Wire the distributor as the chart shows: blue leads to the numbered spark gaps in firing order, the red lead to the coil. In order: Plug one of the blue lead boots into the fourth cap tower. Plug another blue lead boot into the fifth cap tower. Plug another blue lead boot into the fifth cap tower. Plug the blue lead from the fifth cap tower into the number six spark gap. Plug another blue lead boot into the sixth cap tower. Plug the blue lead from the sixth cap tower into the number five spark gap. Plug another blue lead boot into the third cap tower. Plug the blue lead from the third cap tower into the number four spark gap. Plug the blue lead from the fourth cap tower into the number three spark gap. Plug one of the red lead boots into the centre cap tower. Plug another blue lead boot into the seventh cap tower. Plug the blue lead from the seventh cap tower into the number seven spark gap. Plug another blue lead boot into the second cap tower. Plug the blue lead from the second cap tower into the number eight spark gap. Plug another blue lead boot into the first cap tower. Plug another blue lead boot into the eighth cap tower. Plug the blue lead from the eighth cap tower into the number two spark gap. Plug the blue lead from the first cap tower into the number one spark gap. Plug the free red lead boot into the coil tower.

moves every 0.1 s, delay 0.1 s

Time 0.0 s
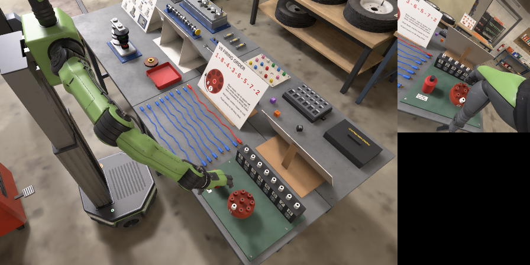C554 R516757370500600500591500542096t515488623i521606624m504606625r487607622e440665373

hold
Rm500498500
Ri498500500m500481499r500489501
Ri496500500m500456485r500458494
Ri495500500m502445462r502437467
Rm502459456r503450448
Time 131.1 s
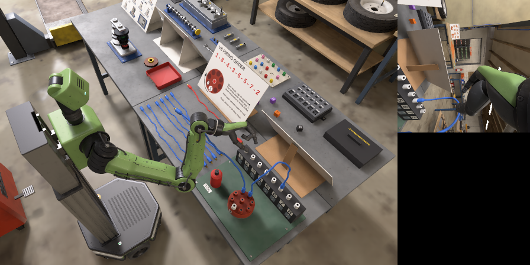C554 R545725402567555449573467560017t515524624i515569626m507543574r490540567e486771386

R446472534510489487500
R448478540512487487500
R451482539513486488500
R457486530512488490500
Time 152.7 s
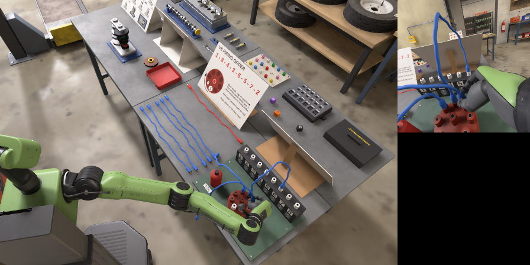C554 R558781366479571567595500530003t515534624i518560625m507546562r490543556e484758360

R499499499509508506500
R499500500510508507500
R499501500509507506500t505520493i500482493
R499502500507505505500
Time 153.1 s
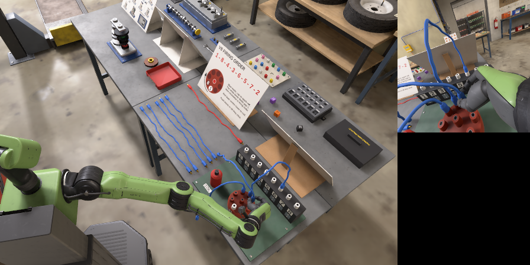C554 R558780366481561577598505520003t516534624i518560625m507546562r490543556e484760362

hold
R500501499501501501500
hold
R500500500
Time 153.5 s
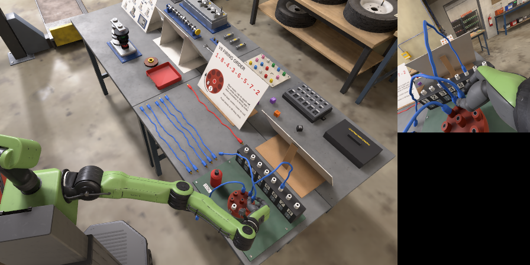C554 R558781366482555581598508516003t518534624i516560625m507546562r490543556e483761362

hold
hold
hold
Rt501520493
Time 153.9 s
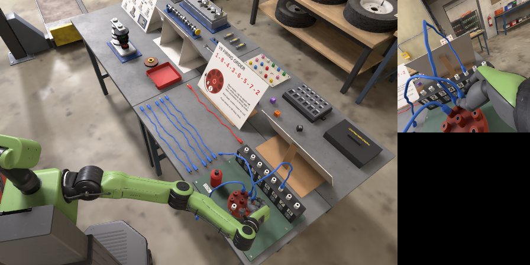C554 R558781366482555581598508516003t518534624i516560625m507546562r490543556e483761362

hold
hold
hold
hold
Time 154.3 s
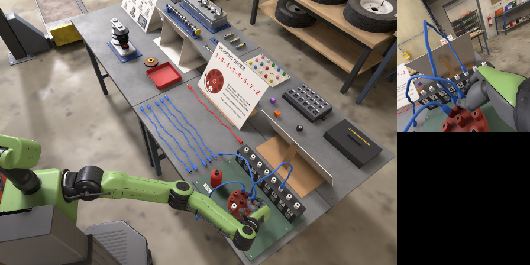C554 R558781366482555581598508516003t518534624i516560625m507546562r490543556e483761362

hold
Rt500519493
hold
hold
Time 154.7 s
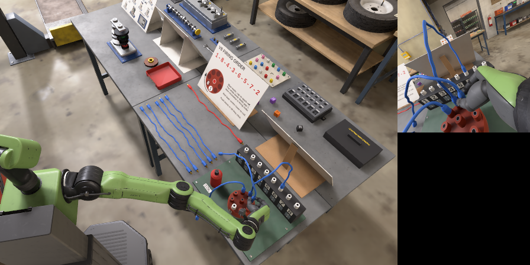C554 R558781366482555581598508516003t518534624i515560625m507546562r490543556e483761362

hold
hold
R502500500500501500500
R504502500500502500500
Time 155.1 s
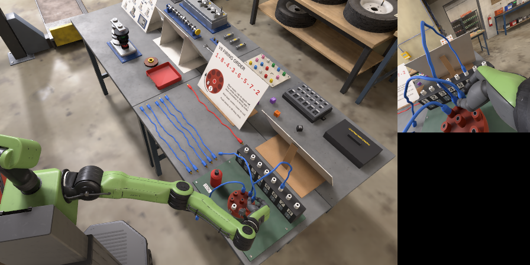C554 R558781366482555581598508516003t516534624i515560625m507546562r490543556e483761362

R504503500500502500500
R503504500
R502504500500501500500
R500504500
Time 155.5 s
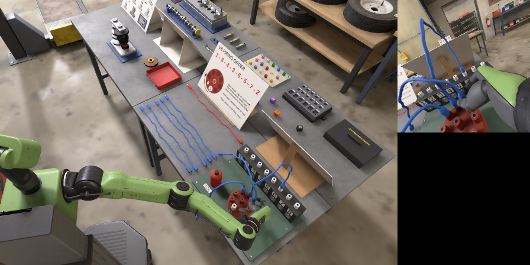C554 R560782366485556582599508513003t516534624i515560625m507546562r490543556e483761362

R500504500
R499504501
R498504500500499500500t502521492i504479492
R498503500t501524490i504477490
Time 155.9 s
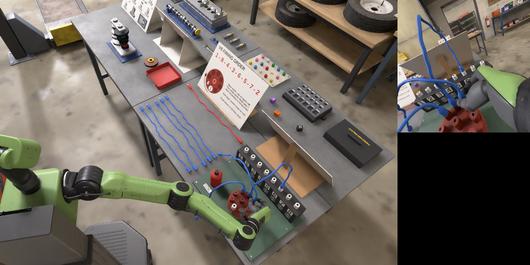C554 R559783366485555582599508513003t517534624i515560625m507546562r490543556e483762362

R497502500500499500500t502527488i505474488
R497502500500499500500t502531485i502470484
R499501501t503535482i501467481
Rt506537480i506463478
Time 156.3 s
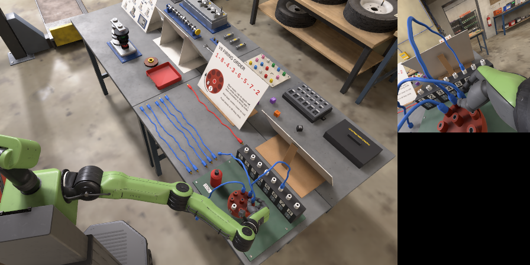C554 R558784366483555582599508515002t515536624i518560626m507546562r490543556e483762362

R500502500500500500500t507538479i508461477
Ri508461477
hold
hold
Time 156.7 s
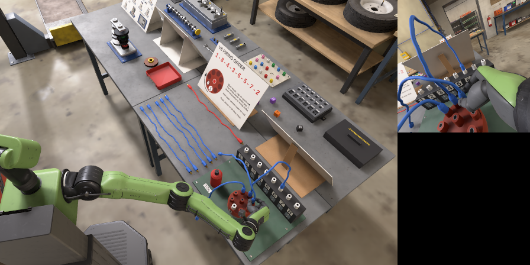C554 R558784367483555582599507515002t515536624i516560625m507546562r490543556e483762362

hold
hold
R498503499
R497507499500499500500
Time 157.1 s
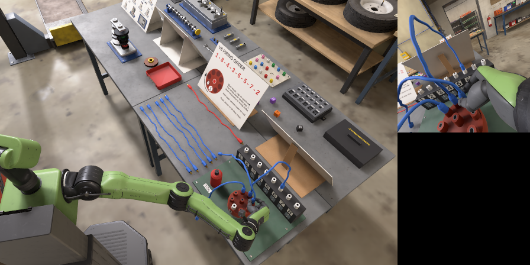C554 R558784367483555582599507515002t515536624i516560625m507546562r490543556e483762362

R497510499
R497512499500499501500
R497513499
R497515498
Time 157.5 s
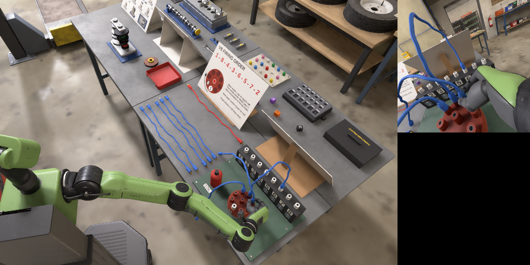C554 R558786367483555582598506516001t515538623i517562626m507546562r490543556e483763362

R496513498500499501500
R496513498
Rt504533481i507456475
hold
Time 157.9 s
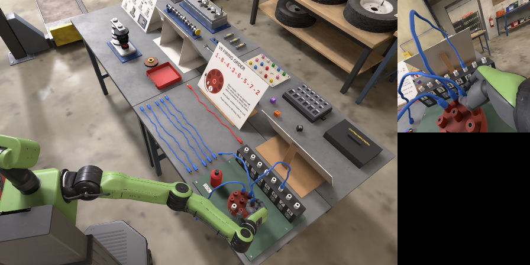C554 R557787367483555582598505517000t516542622i517566626m507546562r490543556e483764362

hold
hold
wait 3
R502506499500500501500t502517492i502475491
R505502500500501500500t500499500i500499500
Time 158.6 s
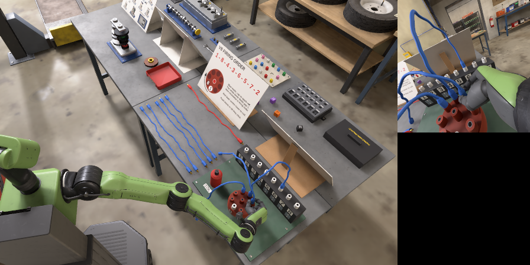C554 R557787367483555582598505517000t516542622i517566626m507546562r490543556e483764362

R506501500500502501500t500499500i500502500
R505501500500502501500t500500499i500504500
Rt500501499i500506500
R503499499500502500500t500501499i500503500
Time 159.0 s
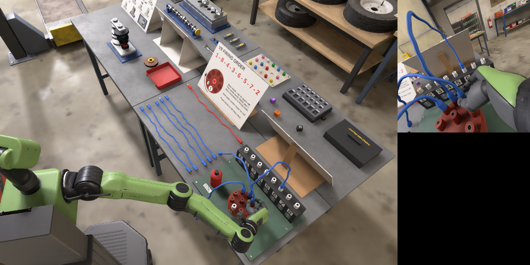C554 R558787366484555582599505515006t516535623i517567626m507546562r490543556e483764362

R504489490500506500500t500503498i500499500
R504477479499510500500
R503461474499511500500t500506498
R500449477498510499500t500497500m500499503r500499502
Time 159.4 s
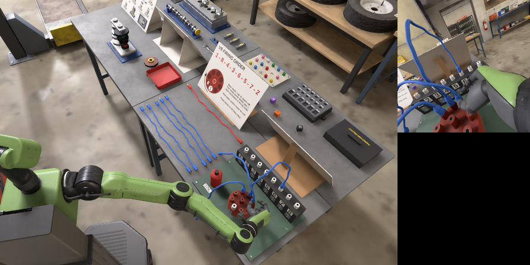C554 R560783363490555583600505508007t516535622i517569626m507546562r490543556e483763363

R497439490496505498500t499493502i498499500m500498507r500498506
R494435503493500498500t499490503i498500500m500498507r500497507
R492433511491498497500m499499507r500498506
R489435515489498497500t499494501i499501500m499500505r500500504
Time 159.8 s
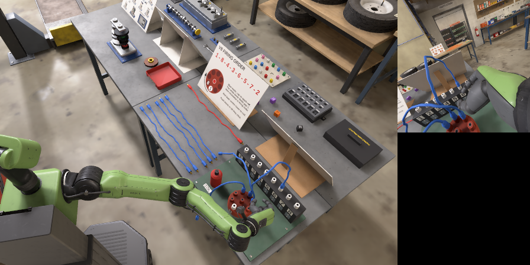C554 R559759357498560580600503499010t515531623i516568626m507544569r490541561e485754364

R488438518488499496500t500497500m500500502r500500503
R489444519487501496500t500498500m500500502
R492457514487503496500r500500501
R495470507487505497500
